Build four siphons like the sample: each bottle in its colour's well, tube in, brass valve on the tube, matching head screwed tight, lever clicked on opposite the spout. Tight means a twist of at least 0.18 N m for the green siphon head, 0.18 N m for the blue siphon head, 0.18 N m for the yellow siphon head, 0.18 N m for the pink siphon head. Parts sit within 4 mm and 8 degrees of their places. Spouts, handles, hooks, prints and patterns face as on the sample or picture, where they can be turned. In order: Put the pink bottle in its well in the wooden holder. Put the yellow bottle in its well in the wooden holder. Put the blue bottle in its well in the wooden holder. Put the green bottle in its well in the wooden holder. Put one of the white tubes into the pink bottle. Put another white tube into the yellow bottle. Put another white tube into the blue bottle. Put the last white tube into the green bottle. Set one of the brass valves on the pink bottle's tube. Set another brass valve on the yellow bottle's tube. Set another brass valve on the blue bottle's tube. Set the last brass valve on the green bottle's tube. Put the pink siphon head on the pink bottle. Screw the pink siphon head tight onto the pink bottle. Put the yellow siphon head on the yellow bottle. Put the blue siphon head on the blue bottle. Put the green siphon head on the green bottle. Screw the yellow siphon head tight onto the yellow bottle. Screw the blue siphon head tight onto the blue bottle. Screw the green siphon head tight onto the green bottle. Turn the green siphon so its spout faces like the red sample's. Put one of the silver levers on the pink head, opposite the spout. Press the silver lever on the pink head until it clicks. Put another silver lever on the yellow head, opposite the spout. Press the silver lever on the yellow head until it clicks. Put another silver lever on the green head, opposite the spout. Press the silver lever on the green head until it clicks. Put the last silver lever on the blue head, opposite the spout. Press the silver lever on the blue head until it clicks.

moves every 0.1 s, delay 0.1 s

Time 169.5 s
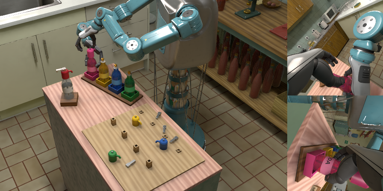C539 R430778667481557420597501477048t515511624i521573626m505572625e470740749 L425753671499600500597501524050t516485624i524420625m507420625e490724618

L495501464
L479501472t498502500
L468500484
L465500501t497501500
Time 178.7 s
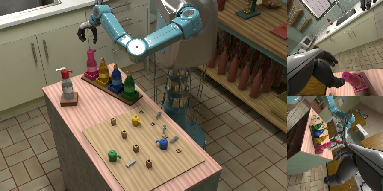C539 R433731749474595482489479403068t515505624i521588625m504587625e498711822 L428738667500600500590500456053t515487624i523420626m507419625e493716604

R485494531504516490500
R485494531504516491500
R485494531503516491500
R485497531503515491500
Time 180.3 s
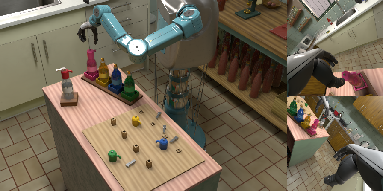C539 R422730776500600499439500421068t515505624i521588625m504587625e496708820 L429739666500600500590500456053t515487624i523420626m507419625e494716603

B474539499
B470545499
B468547499
B469545500
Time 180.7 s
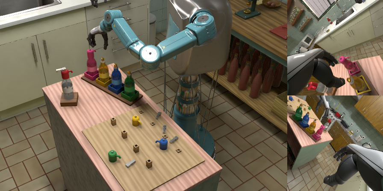C539 R438729761500600500439500421068t515505624i521588625m504587625e510708806 L445738651500600500590500456053t515487624i523420626m507419625e508716590

B472540500
B478532500
B485522499
L498501502 B494510500
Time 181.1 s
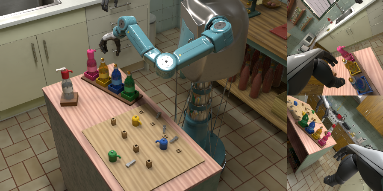C539 R454729746500600500439500421068t515505624i521588625m504587625e526707791 L461738636500600500590501456053t515487624i523420626m507419625e524716574

hold
hold
hold
hold
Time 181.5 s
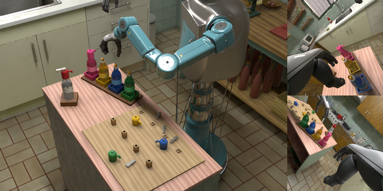C539 R454730746500600500439500421068t515505624i521588625m504587625e528707789 L461739636500600500590500456053t515487624i523420626m507419625e526716572

hold
R499500500
hold
hold
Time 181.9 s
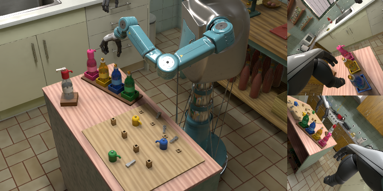C539 R454729746500600500439500421068t515505624i521588625m504587625e528708789 L461738636500600500590500456053t515487624i523420626m507419625e526716572

hold
L503499493500498500500t500498500
L507499484500495500500t500493500i500503500m500503500
L512507472500492500500t500498500i500502500m500502500
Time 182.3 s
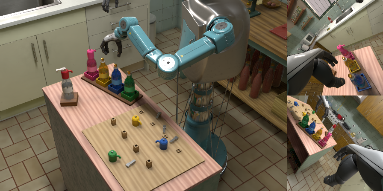C539 R454729746500600500439500421068t515505624i521588625m504587625e528708789 L462738635500600500590500457052t515487624i523420626m507419625e527716572

L516516463500489500500t500495500i500503500m500503500
L518522459500488500500t500502500i501500500m500500501
L519524458500488500500i500499500m500499500
L519525458500488499500m500499500
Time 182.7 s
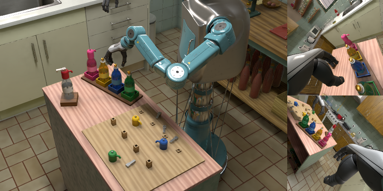C539 R454729746500600500439500421068t515505624i521588625m504587625e528708789 L469745618499600500596501473046t515483624i524422626m507422626e536721561

L518525459500488499500
L518525459500488500500
L518525459499488500500
L518525459499488500500e535500479
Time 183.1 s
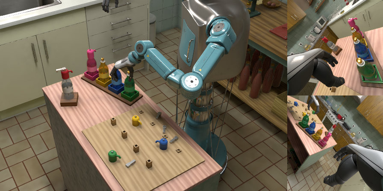C539 R454729746500600500439500421068t515505624i521588625m504587625e528708789 L477756600499600500600501490049t515485624i523421626m507421625e551725549

L518525458500487499500
L518525458500487499500
L518525459500488500500
L518527460500488500500
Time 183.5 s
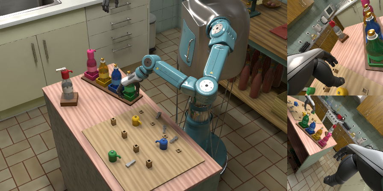C539 R454729746500600500439500421068t515505624i521588625m504587625e528708789 L484767582500600500600500509049t515485624i523421626m507421625e566725541

L516529463500488500500
L512527473499490500500
L507523484499493500500
L503514493
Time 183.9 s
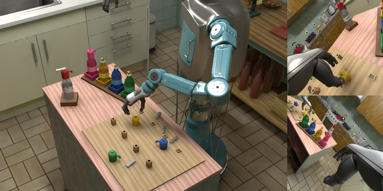C539 R454729745500600500439500421068t515505624i521588625m504587625e528708789 L490778569500600500597500525049t515485624i523421626m507421625e577724538

hold
hold
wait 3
L500499501
hold
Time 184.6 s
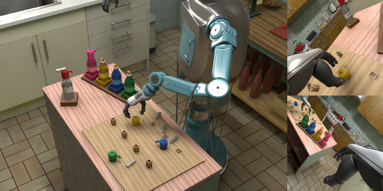C539 R454729746500600500439500421068t515505624i521588625m504587625e528708789 L491781568500600500596500526049t515485624i523421626m507421625e578725538

hold
L499500500
hold
L500502500
L500508500500498500500
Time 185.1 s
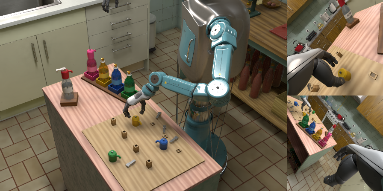C539 R454729746500600500439500421068t515505624i521588625m504587625e528708789 L490780568500600500596500526049t515485624i523421626m507421625e578725538

L500516500
L500519500500498499500
L500518499t500497500i500503500m500503500
L500512500t500495500i500505500m500505500
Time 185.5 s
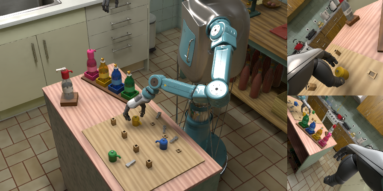C539 R454729746500600500439500421068t515505624i521588625m504587625e528708789 L491786568501600500596500529049t515485624i523421626m507421625e578728539

L500506500t500495500i500506500m500505500
Lt500495500i500506500m500505500
Lt500496500i500506500m500505500
Lt500496500i500506500m500505500
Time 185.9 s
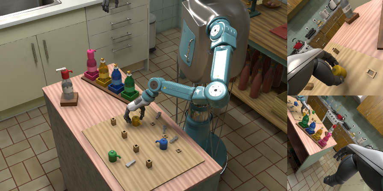C539 R454729746500600500439500421068t515505624i521588625m504587625e528708789 L490789568501600500596499529038t515480624i523427626m507427625e578729540

Lt500496500i500506500m500505500
Lt500501500i500501500m500502500
Lt500496499i500502499m500501499
Lt501491498i500504499m500502499
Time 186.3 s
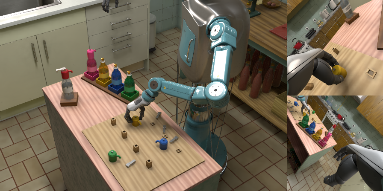C539 R454729746500600500439500421068t515505624i521588625m504587625e528708789 L490789568501600500596499529032t515479625i524432626m507431626e578729540

L500498500t501489498m500503499
L500490500500502500500t501490498i499505499m500505499
L500479501500504501500i499506498
L497467506500508500500e498483493
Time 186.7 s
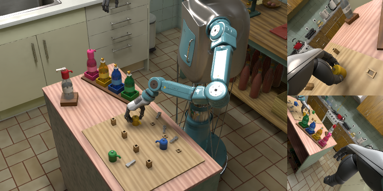C539 R454729746500600500439500421068t515505624i521588625m504587625e528708789 L490788568501600500596499528030t515477624i524432626m507431625e578729539

L493459513501512500500
L487457523501514500500
L483462533500515500500
L479469539500515500500
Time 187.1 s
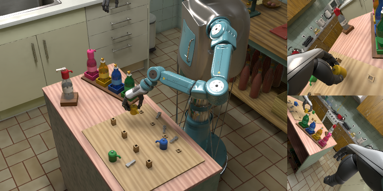C539 R454729746500600500439500421068t515505624i521588625m504587625e528707789 L489774571500600500599500515030t515477624i524433625m507431625e575723538

L477475543500515500500
L476480545500516500500
L475482546500516500500
L475482546500515500500
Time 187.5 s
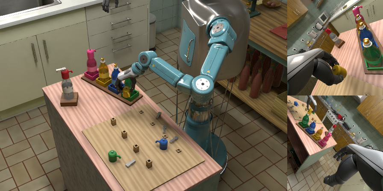C539 R454729746500600500439500421068t515505624i521588625m504587625e528708789 L478760591500600500599500489030t515477624i524433625m507431625e559725544

L475482546500515500500e461494525
L476482545500515500500
L476482545501515500500
L476483546501515500500
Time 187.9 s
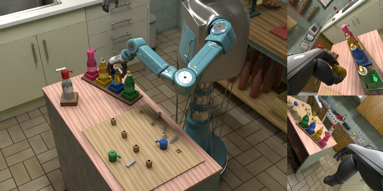C539 R454729746500600500439500421068t515505624i521588625m504587625e528707789 L468752611501600500594499467030t515477624i524433625m507431625e542723555

L475482546500515501500
L475482546500515501500
L476483545500515501500
L476485545500515500500
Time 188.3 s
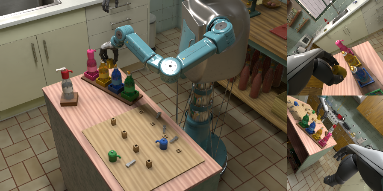C539 R454729746500600500439500421068t515505624i521588625m504587625e528707789 L458746628501600500586499449030t515477624i524433625m507431625e528718571

L477488543500514500500
L483497533501511501500
L489506520501508501500
L495507508
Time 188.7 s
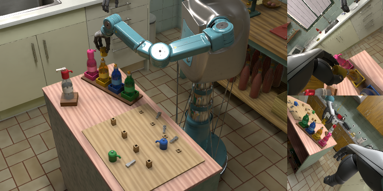C539 R454729746500600500439500421068t515505624i521588625m504587625e528707789 L448740649501600500572499431030t515477624i524433625m507432625e519711589

L498502502
hold
L500500500
L500502500
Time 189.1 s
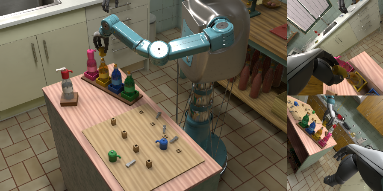C539 R454729746500600500439500421068t515505624i521588625m504587625e528707789 L447742651500600500570500428030t515477624i524433625m507432625e518712592

L500508500500501500500
L499515500
L499518500500501500500
L500516500
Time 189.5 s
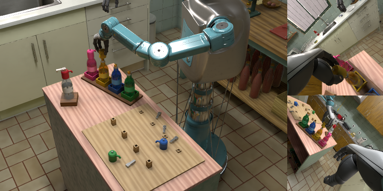C539 R454729746500600500439500421068t515505624i521588625m504587625e528707789 L446746651500600500569500428030t515477624i524433625m507432625e519713592

L500513500
L500510500
L500509500
L500508500
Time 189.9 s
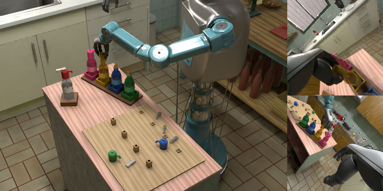C539 R454729746500600500439500421068t515505624i521588625m504587625e528707789 L446752651500600500569500427030t515477624i524433625m507432625e519716592

L500505499
hold
hold
hold
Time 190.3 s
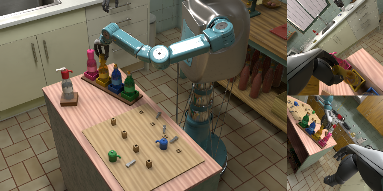C539 R454729746500600500439500421068t515505624i521588625m504587625e528707789 L447753651500600500569500427030t515477624i524433625m507432625e520717592

L500502500500501500500t501495499i500502500m500502499
L500502500500502500500t500499500i500500501m500500501
Lt500501500i500499500m500499500
L499501500500499500500t500501500i500498499m500498500
